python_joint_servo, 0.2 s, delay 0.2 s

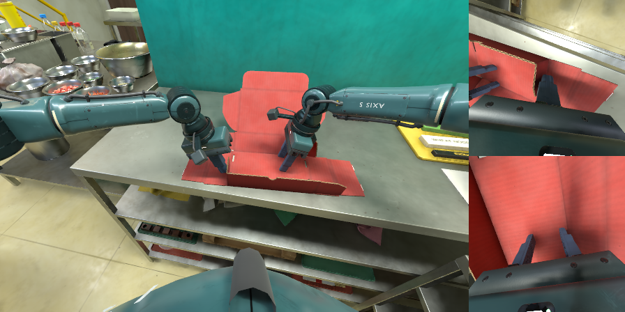R joints 97 29 -113 80 -71 62 -44, 537 -115 17, 1 23 -97, 100 -3 1, 49. L joints 88 35 -95 99 94 -64 59, 474 60 42, 6 -35 -94, 8 94 -34, 0. Torso joints 323. Base. Head 4 44. Camera 110 6 435, 72 5 -69, 6 -100 0
right.servo_j([1.701, 0.507, -1.970, 1.397, -1.232, 1.086, -0.762])
right.gripper.move(0.049)
left.servo_j([1.540, 0.615, -1.662, 1.731, 1.638, -1.125, 1.024])
left.gripper.move(0.000)
torso.move(0.323)
base.move(0.000, 0.000, 0.000)
head.move(0.063, 0.763)

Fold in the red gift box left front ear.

right.servo_j([1.684, 0.508, -1.982, 1.402, -1.245, 1.067, -0.757])
right.gripper.move(0.050)
left.servo_j([1.540, 0.484, -1.671, 1.714, 1.586, -1.106, 1.154])
